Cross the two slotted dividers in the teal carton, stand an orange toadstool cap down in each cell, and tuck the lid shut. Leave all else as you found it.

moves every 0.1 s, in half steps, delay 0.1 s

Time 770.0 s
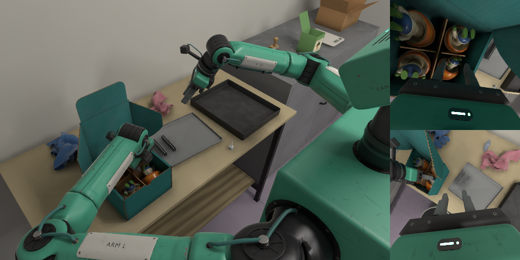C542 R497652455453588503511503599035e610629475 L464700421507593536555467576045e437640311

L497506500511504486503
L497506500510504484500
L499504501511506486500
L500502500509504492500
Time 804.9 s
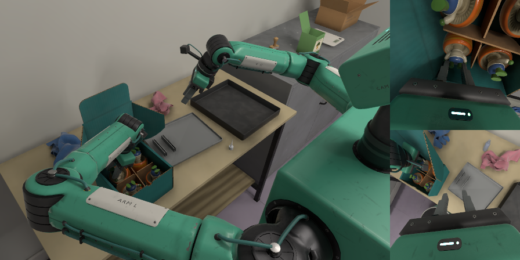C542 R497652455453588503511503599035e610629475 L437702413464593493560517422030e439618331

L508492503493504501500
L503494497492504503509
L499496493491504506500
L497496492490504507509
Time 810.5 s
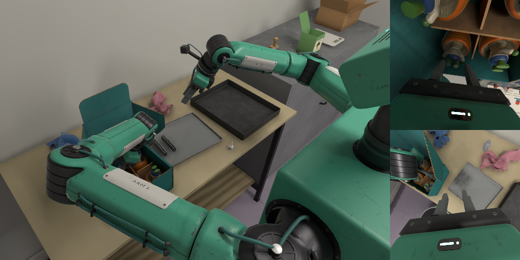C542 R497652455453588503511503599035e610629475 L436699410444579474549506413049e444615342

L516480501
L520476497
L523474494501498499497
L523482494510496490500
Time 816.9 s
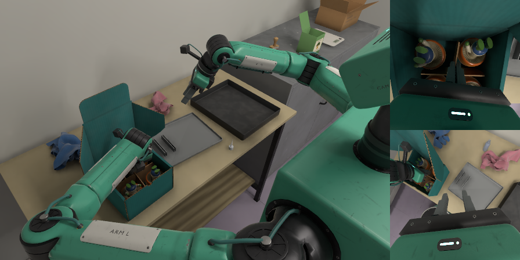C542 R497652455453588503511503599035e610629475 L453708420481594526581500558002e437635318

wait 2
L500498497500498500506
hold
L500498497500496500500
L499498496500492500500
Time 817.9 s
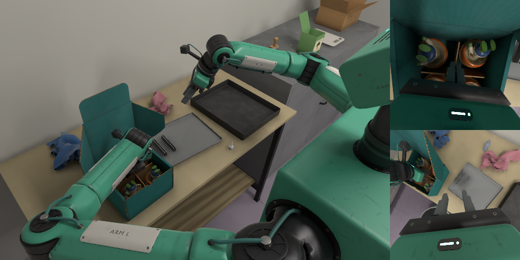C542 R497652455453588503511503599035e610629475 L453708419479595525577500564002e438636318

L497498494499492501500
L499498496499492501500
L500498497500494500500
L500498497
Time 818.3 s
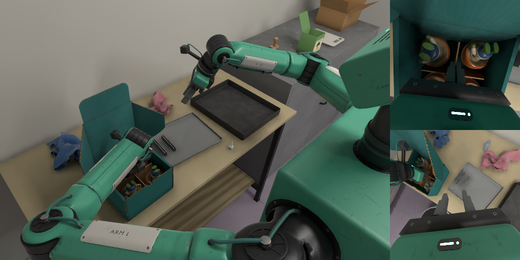C542 R497652455453588503511503599035e610629475 L452708419477595523573501568002e438636318

hold
hold
hold
L501500499500500500511
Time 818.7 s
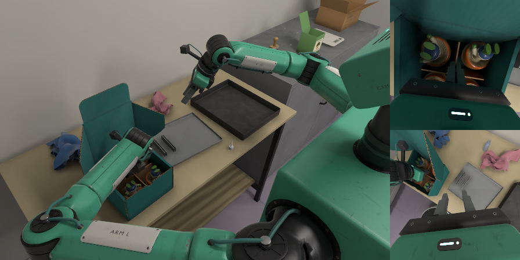C542 R497652455453588503511503599035e610629475 L452708418477595523572501569002e438636318

hold
L501498499
hold
L501492499
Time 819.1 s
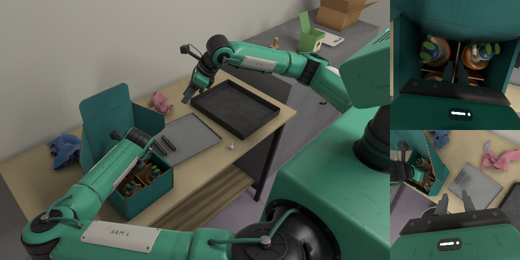C542 R497652455453588503511503599035e610629475 L452708418477595523572501569013e438636318

L501482499
L501472499501502501500
L504468499504504504500
L510464501510510507500
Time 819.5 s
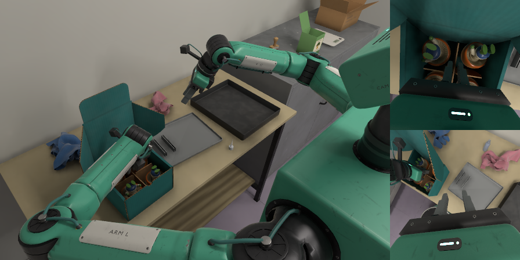C542 R497652455453588503511503599035e610629475 L452703418476594525573501568013e437634317

L514458506514516511500
L517458514518520516509e494484491
L514466528520524517500
L513474538521524516518
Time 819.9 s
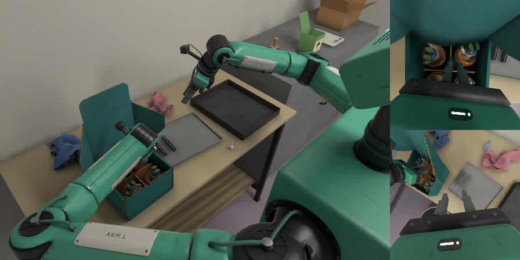C542 R497652455453588503511503599035e610629475 L455695422472587540583501556022e436631314

L511478542520522514500
L508484542517520514506
L507490538515518513500
L503500528513514510500
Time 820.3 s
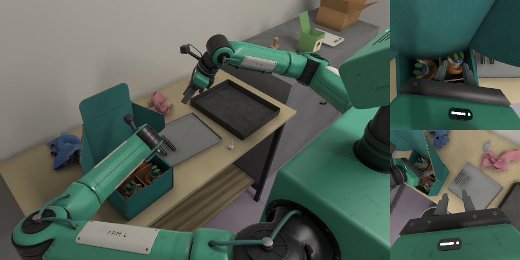C542 R497652455453588503511503599035e610629475 L457692432471578556590503543038e436633316

L497510520
L496512510
hold
hold
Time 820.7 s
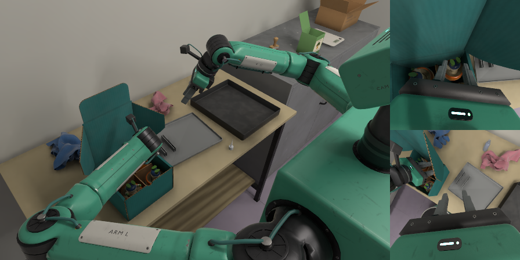C542 R497652455453588503511503599035e610629475 L456694435471576559591504541038e437634317

hold
L500504503
L499508507501500499500
L497510508
L493510507
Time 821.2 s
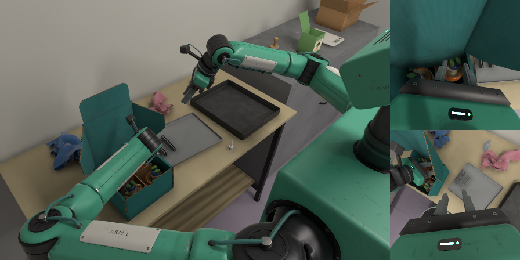C542 R497652455453588503511503599035e610629475 L456695436472576559591503541038e437635318

L494510506501498499500
L497510506
L497508506
L499506504
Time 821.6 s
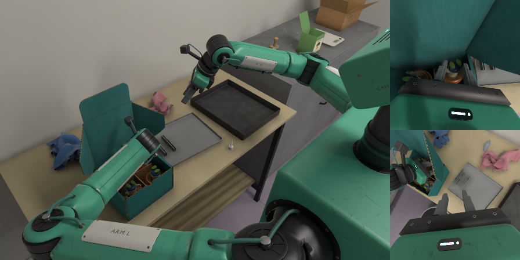C542 R497652455453588503511503599035e610629475 L454698437472575559591502541038e438637319

L499506504
L499506504
L499506504e503498511
L500504503
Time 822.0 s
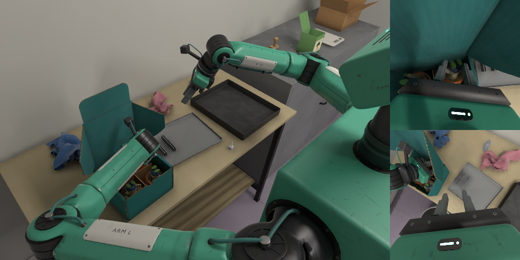C542 R497652455453588503511503599035e610629475 L454700439472575559591502541038e439637320

L501502501
L501500499
hold
hold
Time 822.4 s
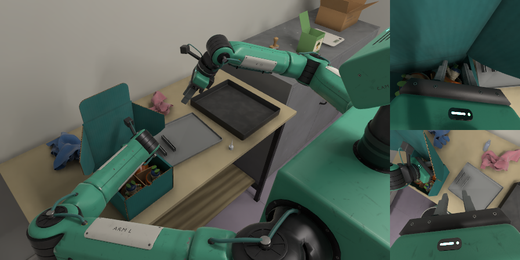C542 R497652455453588503511503599035e610629475 L454701439472575559591502541038e439637321

L506484489
L510470479
L513466476
R501498493501498499500 L513466473500502500500
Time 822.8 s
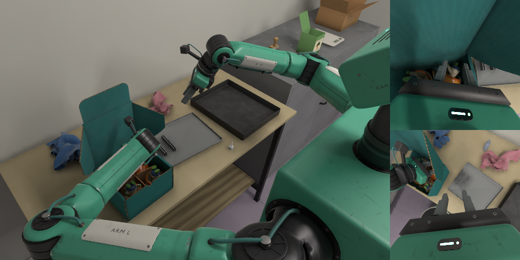C542 R497652455453588503511503599035e610629475 L455696436472575559591502541038e437635318

R500502475501486493500 L511468460500506500500
R499506453503476486500 L512468446499512499500
R499506442504470482500 L513468431496516499500e482466436
R499506439504468482500 L515464421494520497500e483458429
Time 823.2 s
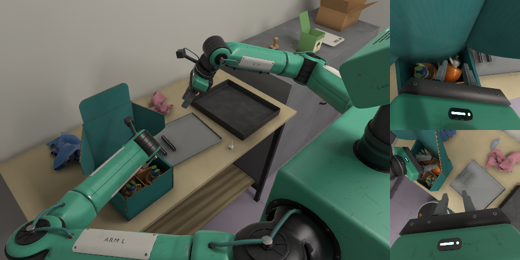C542 R497653447461592498495500600035e604627474 L457689425477576560594502534038e434630307

R500506443504470482500 L515466418496520496500
R500508446504470482500 L510466417496520496496
R495510449503470483500 L505470417494526497500
R490510453504470484500 L498474415493532499496
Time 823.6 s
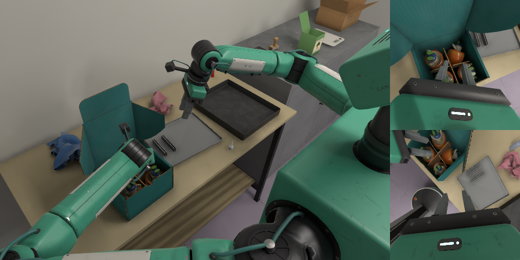C542 R496655436475597493473499596035e594625472 L459682407489579560598501518034e432623287

R483512460506468486500 L490478414492534500500
R479514467509466489500 L488480414493536501496e513462408
R476516473510468490500 L486480415493538501500
R472514477510468490500 L485480414492536500496
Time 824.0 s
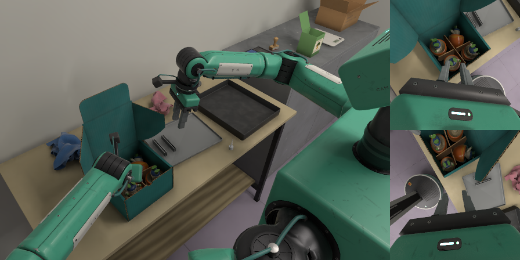C542 R491659428486599495450498586035e582624467 L456678388504582557600502491026e435615266

R468516481510468490500 L485480414492536500500
R466518483509466492500 L486482418493534499496
R466518483509466492500 L492488449496522499500
R465518484509468492500 L499494484497508500496
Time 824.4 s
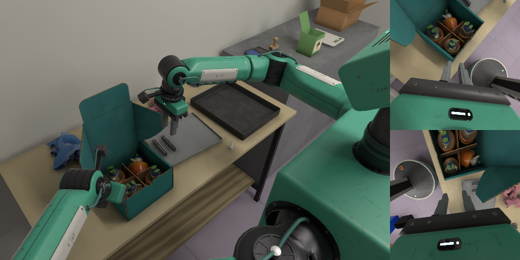C542 R483663424495600499429497571035e571622461 L453675372516585551595500469018e441613252

R465520487510468490500 L501498501
R466520489510468490500
R468520487510468493500
R468522487510468493506
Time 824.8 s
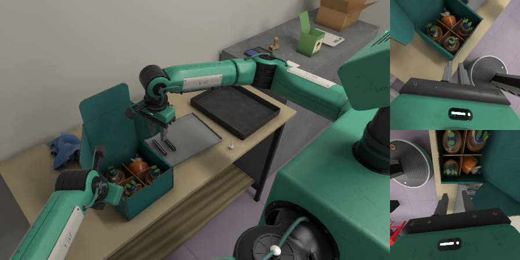C542 R475668421502600505414499551035e560620454 L453675372517585550595500469014e441613252

R466528491510468493500
R463538497510470496509
R462546504508474500500
R465552510508474500510
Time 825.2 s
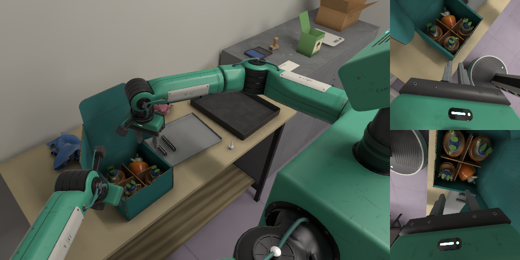C542 R466676421504599513405500530050e552621446 L453675372516585550595500469014e441613252

R467556513510476501500
R467556513508476503510
R466554511508476503500
R470552513508478503500
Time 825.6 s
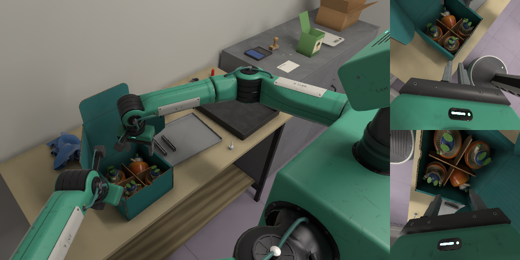C542 R458689423500598520401498512070e547625440 L453675372516585550595500469014e441613252

R482530507504486501500
R497508503
hold
R504498499501500501500
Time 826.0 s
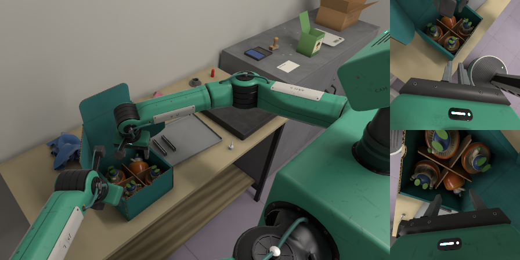C542 R456693424499598522400497505070e546627438 L453675372516585550595500469014e441613252

hold
hold
hold
hold
R506496503
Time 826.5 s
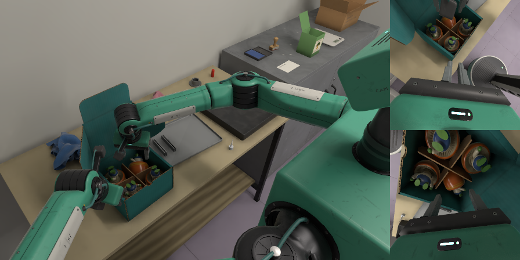C542 R455693424498597522400497505070e546627438 L453675372516585550595500469014e441613252

L504498501
hold
hold
hold
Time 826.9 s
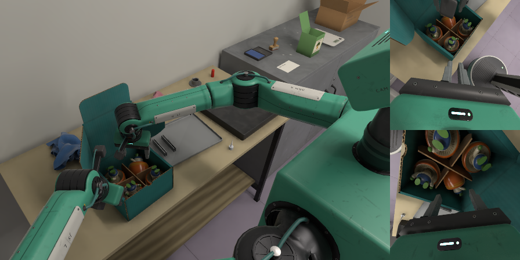C542 R456693425498598522400497505070e546627438 L453675372516585550595500469014e441613252

R504510501
R506524506
R506530509
R503528508501500499503
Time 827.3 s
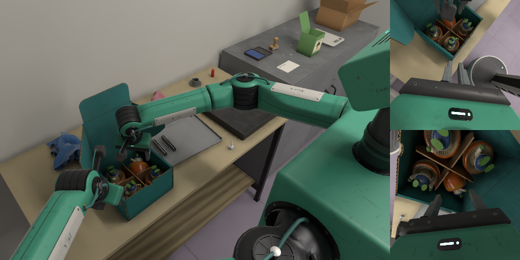C542 R456697426499598522400497506070e547629438 L453675372516585550595500469014e441613252

R501526507
R503526506
R506526509
R506524509500500500500
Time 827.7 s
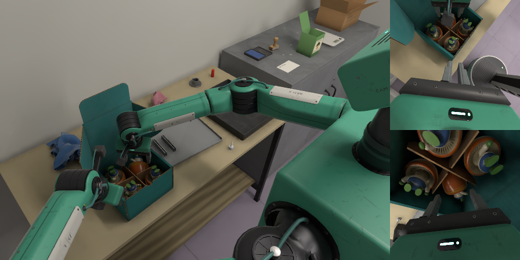C542 R456704427499597523400498505073e546632436 L453675372516585550595500469014e441613252

R504514504
R503504500
hold
hold
R503502500499498499500
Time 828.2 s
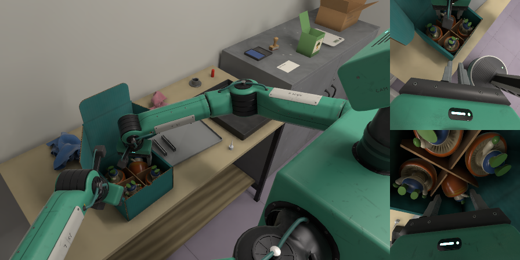C542 R456706428499597523400498505073e546633436 L453675372516585550595500469014e441613252

R501508499499496499500
R501512499
R503512503
R503512503
